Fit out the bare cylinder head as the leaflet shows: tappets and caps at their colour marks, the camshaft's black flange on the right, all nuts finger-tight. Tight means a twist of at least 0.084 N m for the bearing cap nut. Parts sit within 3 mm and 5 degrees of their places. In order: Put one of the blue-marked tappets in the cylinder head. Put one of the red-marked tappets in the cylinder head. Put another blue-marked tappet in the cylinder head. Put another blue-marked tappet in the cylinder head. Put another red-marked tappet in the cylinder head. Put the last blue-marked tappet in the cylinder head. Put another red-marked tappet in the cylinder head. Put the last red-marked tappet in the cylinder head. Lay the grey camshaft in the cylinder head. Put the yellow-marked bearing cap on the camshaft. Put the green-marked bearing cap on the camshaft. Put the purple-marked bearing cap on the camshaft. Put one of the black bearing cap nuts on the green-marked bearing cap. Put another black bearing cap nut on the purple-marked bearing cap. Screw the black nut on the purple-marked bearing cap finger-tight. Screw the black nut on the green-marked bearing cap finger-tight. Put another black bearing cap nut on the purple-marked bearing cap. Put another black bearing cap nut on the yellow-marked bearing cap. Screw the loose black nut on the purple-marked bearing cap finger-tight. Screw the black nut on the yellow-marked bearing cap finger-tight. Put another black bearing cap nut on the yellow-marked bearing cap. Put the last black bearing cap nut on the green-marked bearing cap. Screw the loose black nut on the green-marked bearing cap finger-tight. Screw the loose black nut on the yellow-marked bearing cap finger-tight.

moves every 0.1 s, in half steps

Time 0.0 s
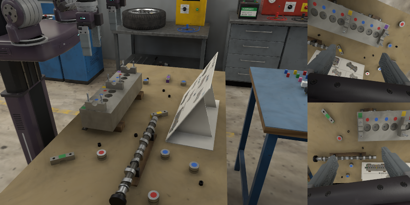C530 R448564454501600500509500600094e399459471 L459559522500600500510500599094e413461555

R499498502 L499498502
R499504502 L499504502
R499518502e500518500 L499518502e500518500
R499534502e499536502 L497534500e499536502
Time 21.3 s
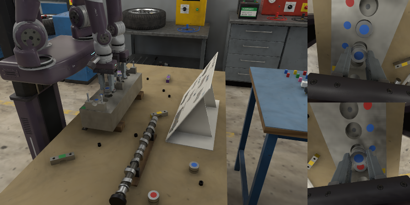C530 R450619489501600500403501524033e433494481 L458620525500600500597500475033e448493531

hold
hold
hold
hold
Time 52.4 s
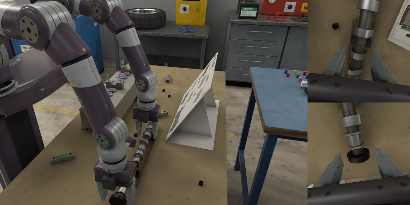C530 R476645363500600499597500476070e443528380 L494646439500600501597500475053e461532462

R498534503 L496536502
R499520502 L499520502
hold
hold
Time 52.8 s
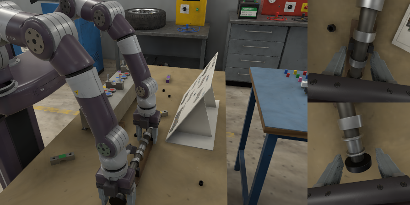C530 R476650363500600499597499476070e445532379 L494652439500600501597500475053e462536461

hold
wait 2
R496496502
hold
hold
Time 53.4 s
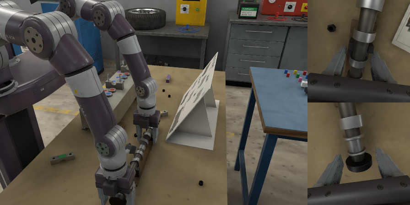C530 R475650363501600499597499476070e444531379 L493651439500600500597500475053e462536461

hold
R499498502500500500460 L498498503498500499460
R499498502500500500460 L498498503498500499460
R499498502500500500460 L499498502500500500460
R499498502500500500460 L499498502500500500490
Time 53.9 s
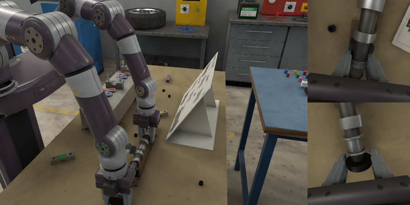C530 R475650363500600499597499476050e445532379 L493651439501600500597500475032e462536462

R499498502500500500490 L499498502500500500490
R499498502500500500490 L499498502500500500490
R499480502500500500490 L499480502
R498450503 L499450502
R495420509 L495420509
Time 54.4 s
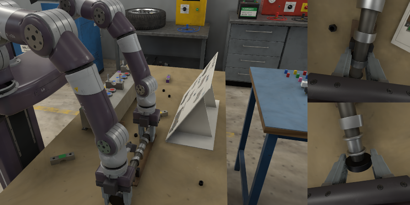C530 R476647363500600499597500476050e444528380 L494649439500600500597500475032e461532462

R489408524 L488406521
R483410540 L482402539
R479420555 L479412552
R476434565 L476428563
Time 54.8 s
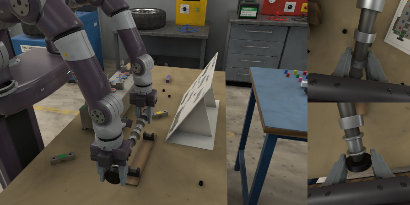C530 R472629370500600499597500476050e438512386 L490631446501600500597499475032e456516469

R473444570 L472438567
R472448574 L470442570
R470450576e476452547 L470446573
R469452578e476454547 L468448576e474458549
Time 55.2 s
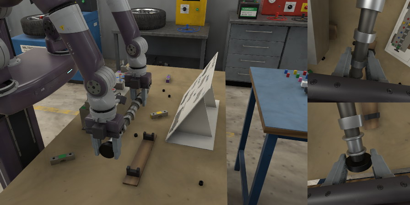C530 R467619385500600499597500476050e432501396 L485620461501600499597499475032e451504479

R471454579 L468450576e467464551
R468454579502500497500 L466452575
R469454578 L466450575
R469456578 L466452575
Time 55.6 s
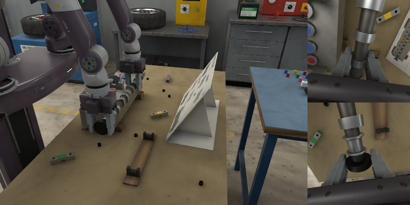C530 R461610402500600499597500476050e425493406 L479612478502600499597498475032e442495490

R471456579 L466454575
R469456580 L468454576
R469456580 L466454575
R469458580 L466454575
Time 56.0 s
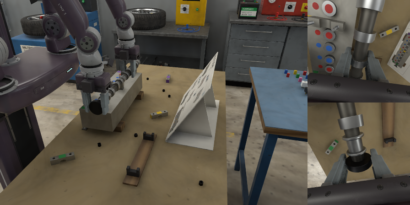C530 R455603417500600499597500476050e416486415 L473605492501600499597498475032e433488499

R469462580 L465458577
R468468582e473488514 L462464577e474476530
R467476584 L461474579
R465490582 L462490577
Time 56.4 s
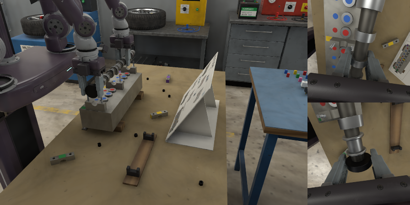C530 R447597436500600499597500476050e409483422 L465598511502600499597498475032e426482507

R465510579 L462508574
R472534564e497506520 L466530559e528514535
R480558541 L474554536e553528537
R489568520e542536541 L486564514e552538528
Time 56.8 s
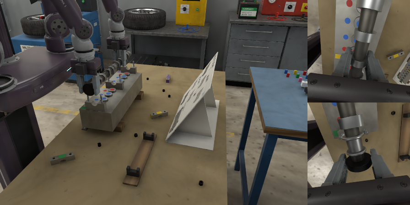C530 R441605450500600500597500476050e410488430 L459606525501600500597499475032e431485514

R498560506501502498500 L493556502
R500540503 L495534496
L494510495
R497496500
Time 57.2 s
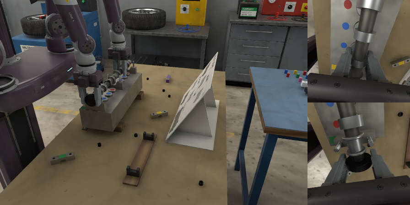C530 R441615450499600500597501475050e418493435 L459617526501600500597499475032e439492518

hold
hold
R500504500503502500500 L495498496502500504500
R498514499503502502500 L494504495502500507500
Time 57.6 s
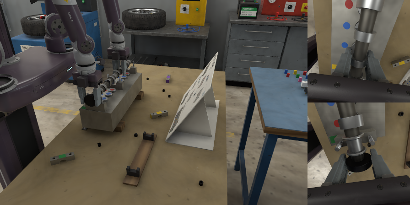C530 R441616450499600500597501475050e418494435 L459617525500600501597500475032e439493518

R498520499 L493510492
R500518500 L495512493
R500514500 L494512495
R500510500 L492508497
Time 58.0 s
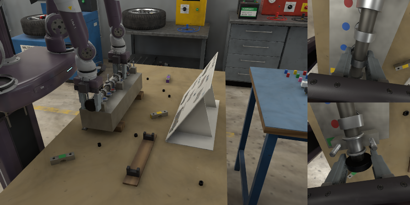C530 R440621450497600501597503475050e421498437 L459622525499600501597501475032e443496518

hold
R500496500
hold
hold
R500500500501500498540 L494500495500500503540
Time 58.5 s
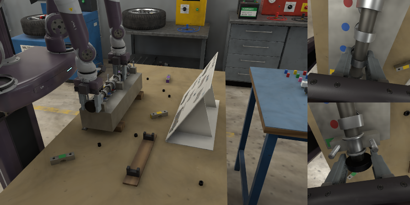C530 R440622450498600501597503475050e422498437 L459622525499600501597501475032e443497519

R500500500501500498540 L494500495500500503540
R498500499501502498536 L494500495499500502540
L498498499500500500532
R498498499498500499500
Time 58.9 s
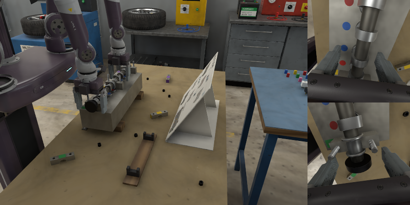C530 R441622450498600502597502475094e422499437 L458623525498600501597502475074e444497519

L498498499
R497498498500500500500
hold
R498484499 L498478499
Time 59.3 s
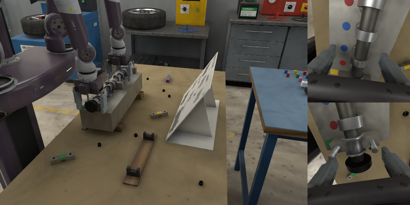C530 R441622450498600501597502475094e422499437 L458622525498600501597502475094e444497519

R498460499501500496500 L498442499498500499500
R497452488501494493500 L507412495498498496500
R493468467499486494500 L516400490498496499500e428444466
R493498451498478499500 L541424481500494500500e459470468
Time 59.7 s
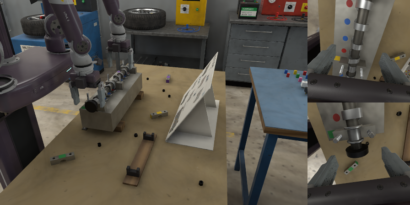C530 R440614446502600501598498482094e417492433 L461605524500600501597500477094e432486514

R494526444500474500500 L574466472500492500500e516498482
R498544442500472500500 L596508469499492502500
R496552441499472502500 L602534468499494502500
R494552439497472500500 L597544467498494499500
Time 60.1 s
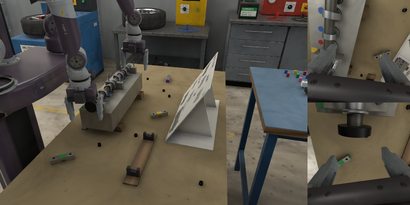C530 R439624434501600501600499502094e423497428 L481607517498600501598502482094e442490511

R491552437498470499500 L593546466500494497500
R488552437500470500500 L591544465500492497500
R489550440500472500500 L594546465500492497500
R494546444500472500500 L590548467500494497500
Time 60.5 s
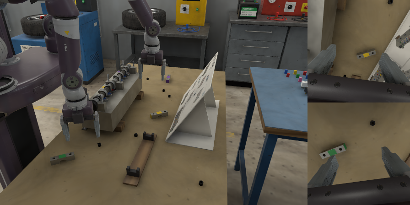C530 R438635421501600501597499523094e432507421 L501618510498600501599502487094e458502508

R493542448498474499500e522544456 L586552469500494497500
R492536455498478499500 L570552476499494494500
R495530465497484500500 L544548484
R495518478497490500500 L522532492500498497500
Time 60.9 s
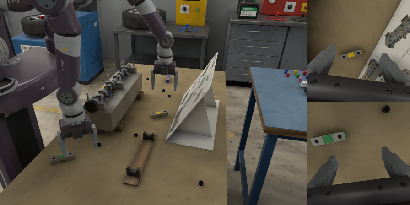C530 R437643412500600500593500538094e436515412 L513628505499600501600501490094e468516505

L508516496
R498500499
hold
R498500499
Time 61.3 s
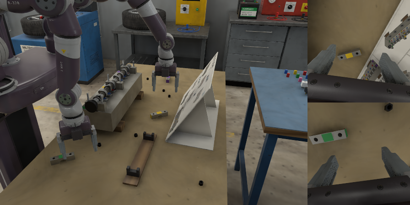C530 R437643411501600500592499539094e437516411 L514629505500600501600500491094e470518504

hold
hold
R497500498 L497496498
hold
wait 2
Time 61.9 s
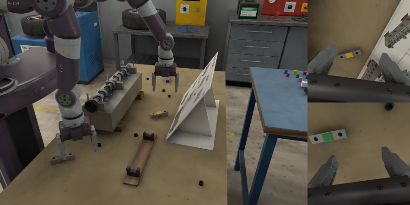C530 R436643411501600500592499539094e437516411 L514629505500600501600500491094e469518504

B495500500
B483501500
R496498499 B468502500
B459502501
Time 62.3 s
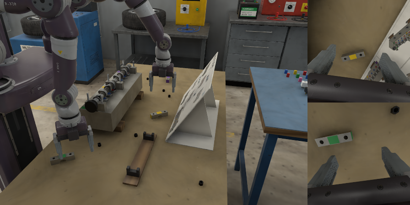C530 R431644413500600500592500538094e430516413 L508630506499600501600501491094e462517506

B460502501
B469501500
hold
R511504496502500501500
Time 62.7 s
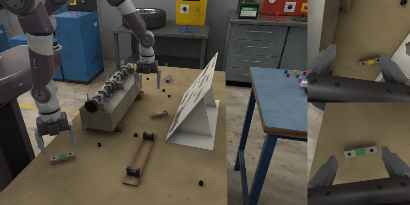C530 R416643417502600499592499539094e418516417 L493628511501600500600499491094e450518510

L512506494
hold
hold
hold
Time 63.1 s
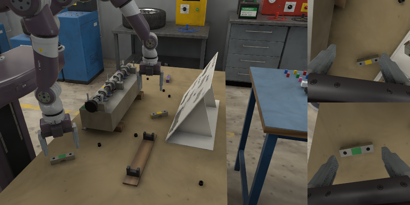C530 R418644416501600500592499539094e418516416 L496629510500600501600500491094e451518510

hold
hold
hold
hold
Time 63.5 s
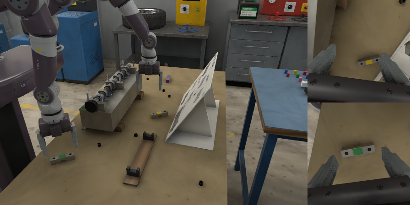C530 R418644416501600500592499539094e418516416 L495629510500600501600500491094e451518510

R494484498 L509508479500486500500
R492474497 L520522459500472500500
R498486496500502500500 L527530447500466500500
R500504497 L530532442501464498500
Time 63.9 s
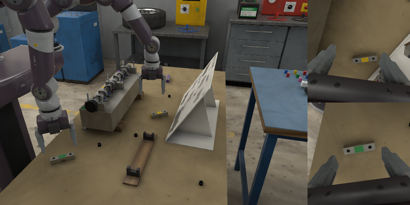C530 R417641416501600500592499538094e417513416 L499633503499600501600501507094e454523505

R498514499 L533534442501462498500
R496516499 L531536445500462497500
R497510500 L522534456498470499500
L515530468498478499500
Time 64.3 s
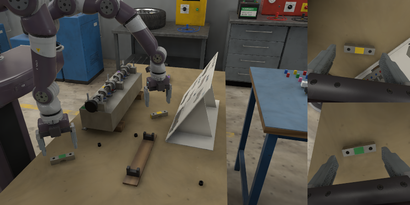C530 R418644416501600500593499538094e418516416 L505641492499600501595500533094e457534499

L507518485
hold
hold
hold
